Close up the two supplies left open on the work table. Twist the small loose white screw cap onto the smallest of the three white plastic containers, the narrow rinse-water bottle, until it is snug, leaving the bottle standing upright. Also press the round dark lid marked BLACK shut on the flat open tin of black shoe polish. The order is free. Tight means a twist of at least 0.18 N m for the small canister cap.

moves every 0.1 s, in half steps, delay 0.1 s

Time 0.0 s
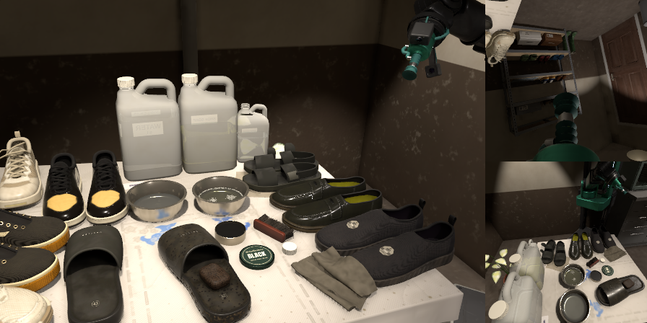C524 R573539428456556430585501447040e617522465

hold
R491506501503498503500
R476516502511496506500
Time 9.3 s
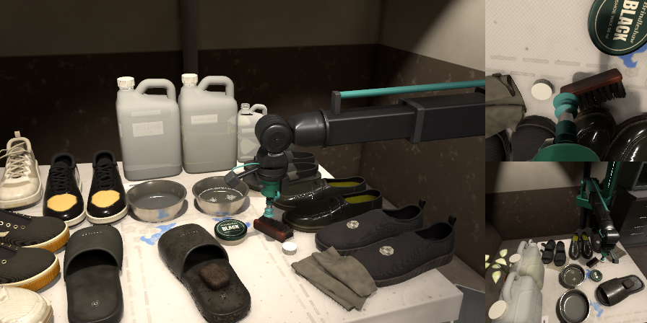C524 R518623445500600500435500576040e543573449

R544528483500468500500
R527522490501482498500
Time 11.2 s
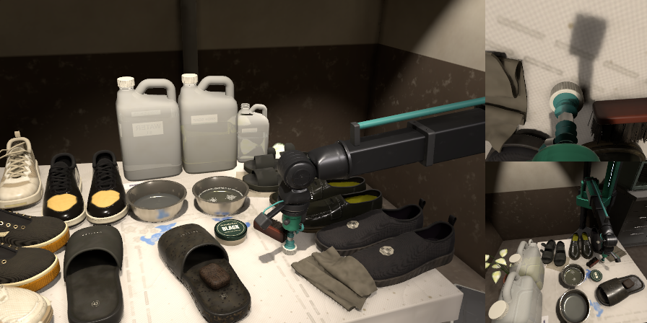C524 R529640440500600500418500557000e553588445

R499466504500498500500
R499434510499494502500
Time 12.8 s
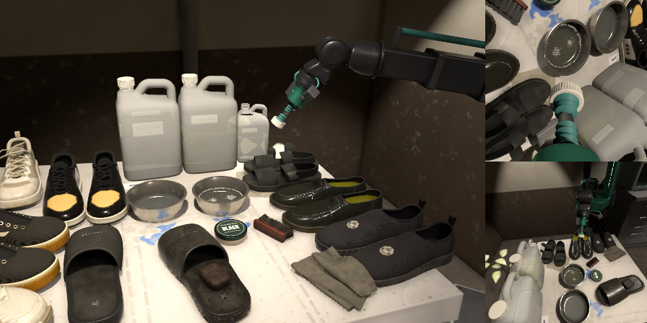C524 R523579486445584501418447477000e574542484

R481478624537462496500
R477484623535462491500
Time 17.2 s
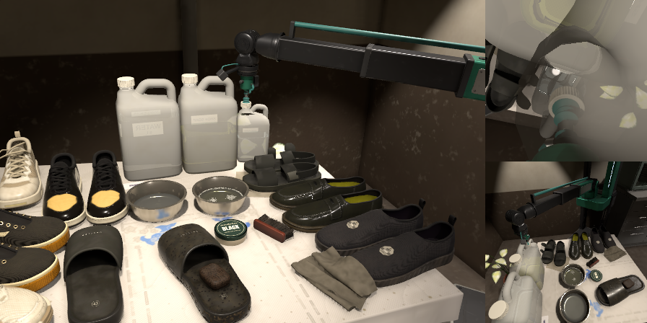C524 R504595563499600500432499573000e527549554

R504530501501610498500
R504532501501612498500
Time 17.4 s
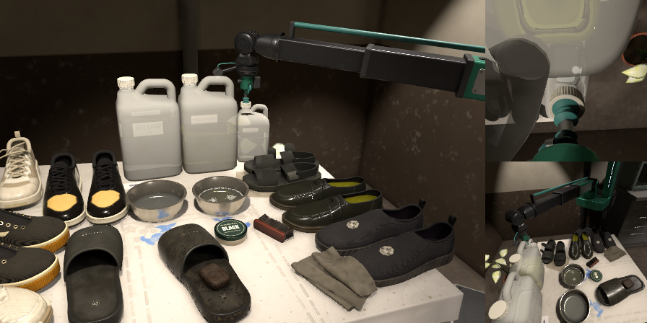C524 R504595563499600500464500593000e527549554

R504534501498610499500
R504534501498608499500
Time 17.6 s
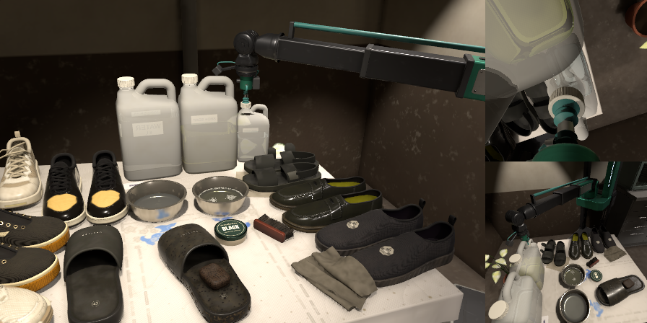C524 R504595563499600500502500600000e527549554

R504536501499610497500
R506536502499612497500
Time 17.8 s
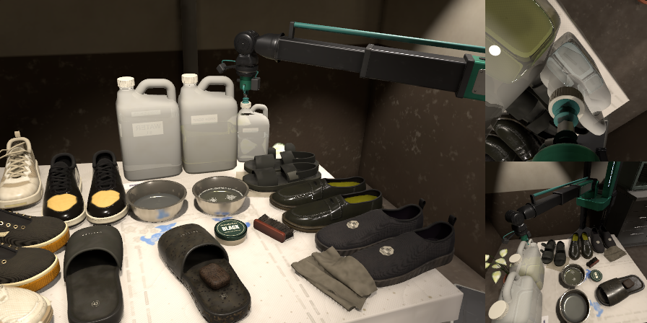C524 R504595563499600500538501593000e527549554

R506534502499610497500
R506534502501612498500
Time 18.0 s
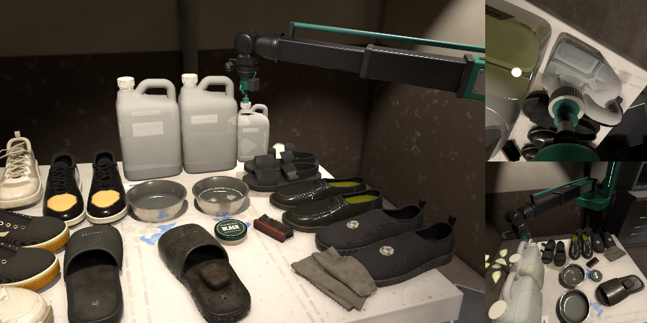C524 R504595563499600500570501572000e527549554

R506534502501610498500
R506534502498606499500
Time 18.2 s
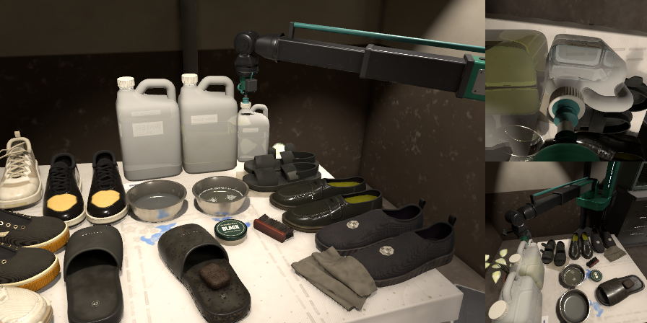C524 R504595563499600500592501540000e527549554

R506534502498602499500
R506534502499588497500
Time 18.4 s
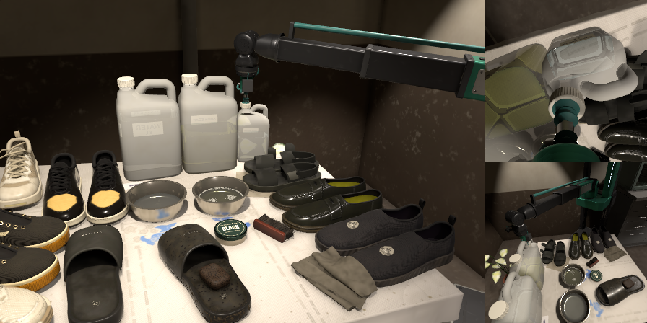C524 R504596563499600500600501503000e527549554

R504534499499566497500
R504534499498542499500
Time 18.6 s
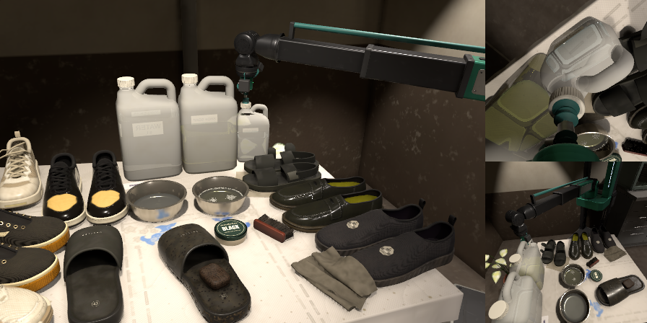C524 R504596563499600501596501472000e527550554

R504534499498522499500
hold
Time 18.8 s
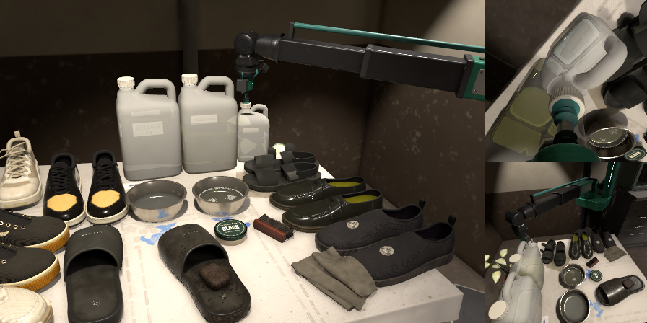C524 R504596563499600500591501458000e527550554

hold
R504530499499502497530
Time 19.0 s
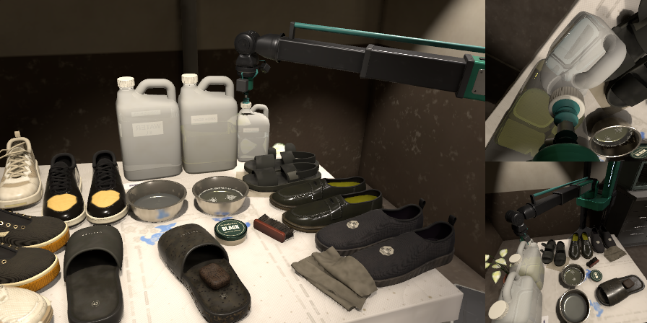C524 R504596564499600500589501455000e527550554

R504526499
R503518499
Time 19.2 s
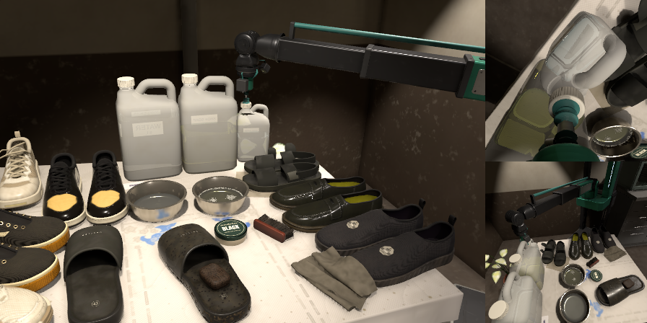C524 R504596564499600500589501455000e527549554

R503510499
R502500501
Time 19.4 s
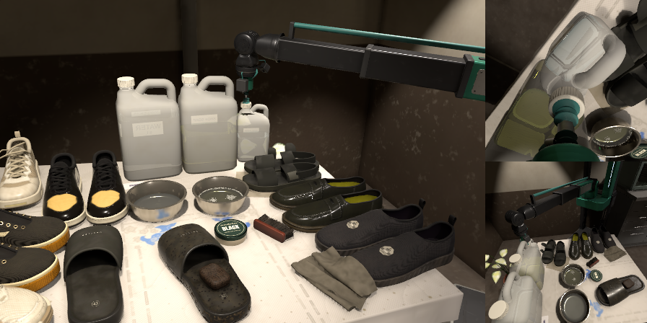C524 R504595563500600500589500455040e527549554

R502488501500502500500
R504468499
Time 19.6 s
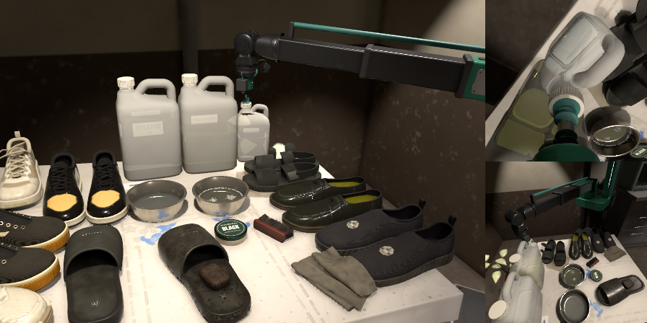C524 R504595563500600500589500455040e527549554

R505450498501502503500
R510432495504500512500
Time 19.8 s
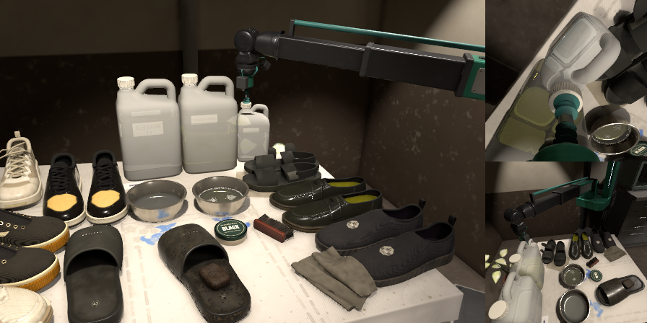C524 R505593563500600500589500454040e528546554

R517428493509500522500
R524432491514500532500
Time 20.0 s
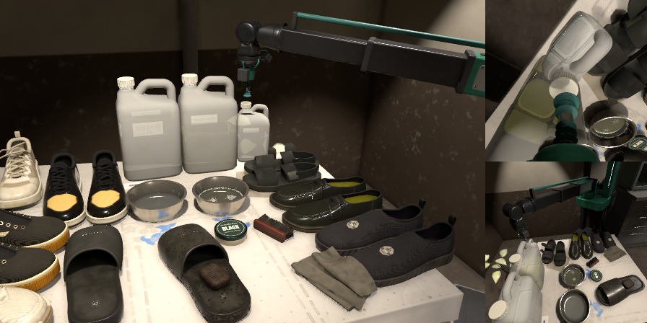C524 R505586563497600501589503454040e530540553

R527442488517500542500
R530452487518500546500
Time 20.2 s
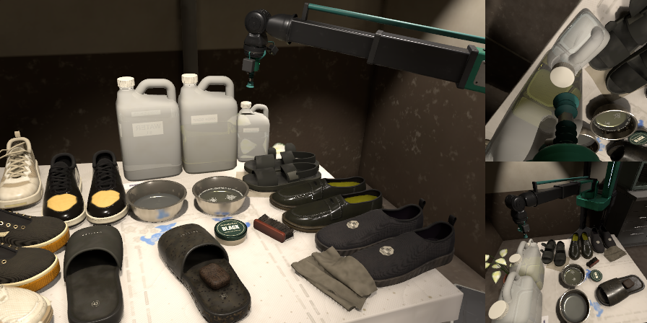C524 R508578562486599506588515454040e537534550

R534458486520500547500
R539462486517500542500
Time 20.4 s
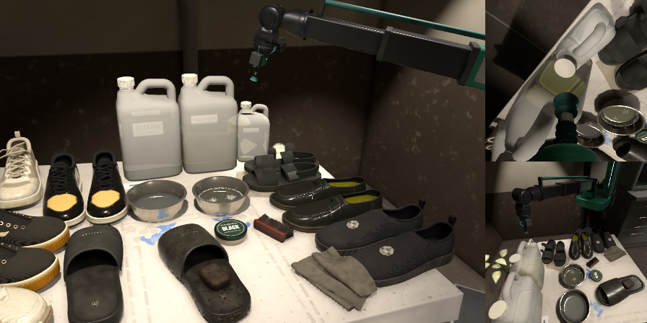C524 R511573561471595512584531456040e548532546

R539468484514500534500
R537476485509500524500
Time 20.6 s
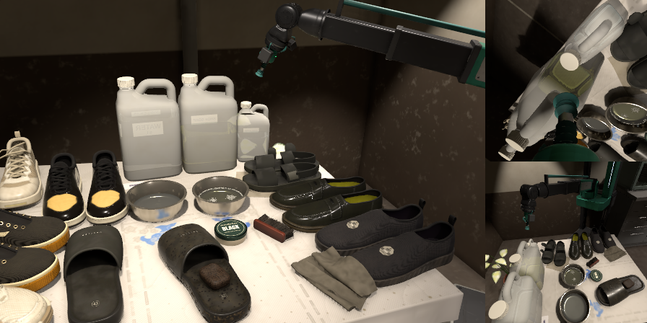C524 R515569559457588518578547458040e558531542

R532484488504500512500
R517492493502500505500
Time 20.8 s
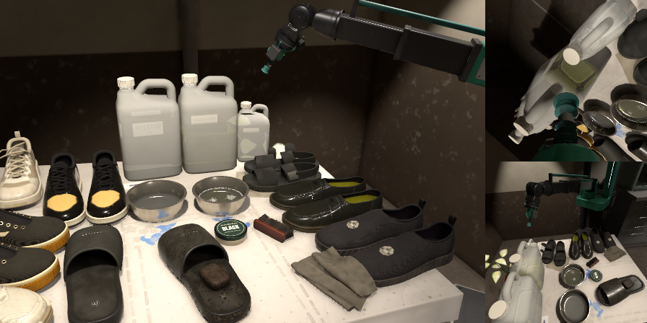C524 R519566558448583521573555460040e566531539

hold
R500500500500500500500
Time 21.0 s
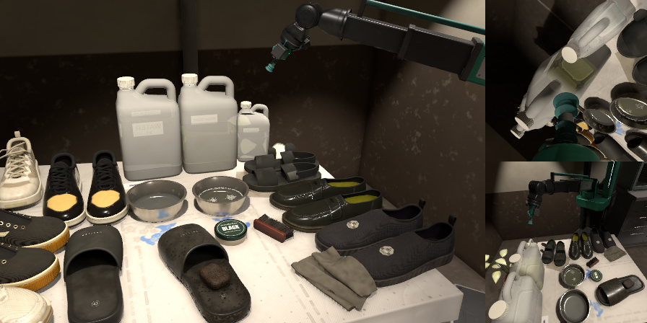C524 R521565557447582521572557461040e569531537

hold
hold
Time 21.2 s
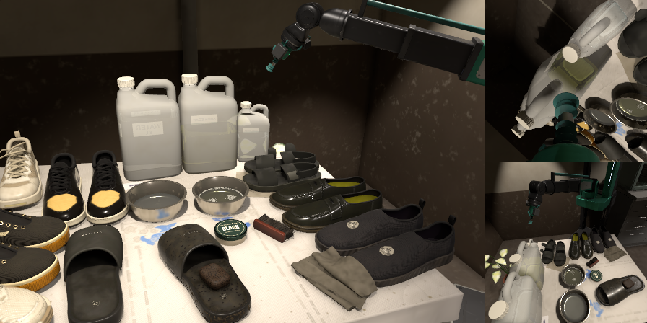C524 R521565557447582522572557461040e569531537

hold
hold
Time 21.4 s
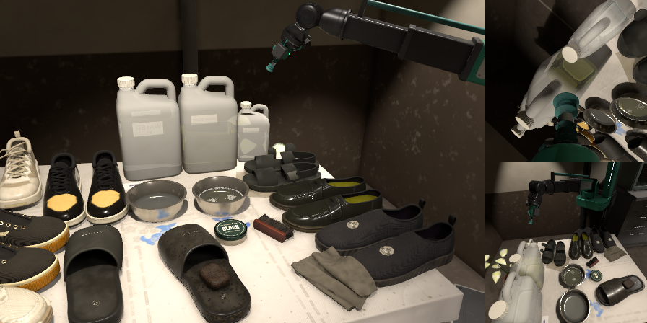C524 R521565557447582521572557461040e569531537

hold
hold
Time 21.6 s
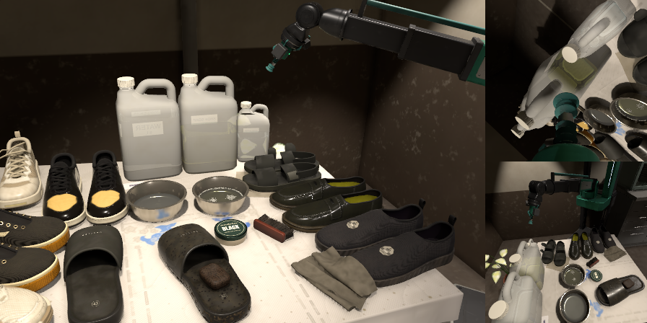C524 R521565557447582521572557461040e569531537

hold
hold
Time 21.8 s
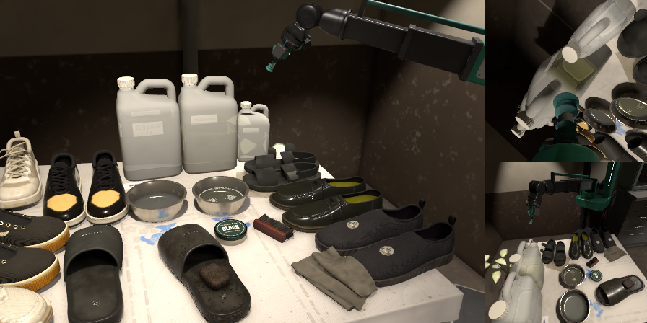C524 R521565557447582521572557461040e569531537

hold
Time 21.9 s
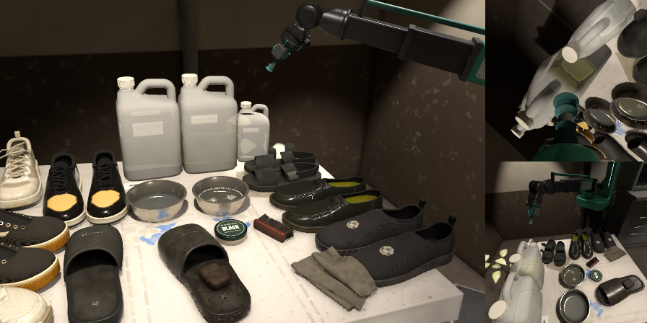C524 R521565557447582521572557461040e569531537

hold
hold
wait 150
done
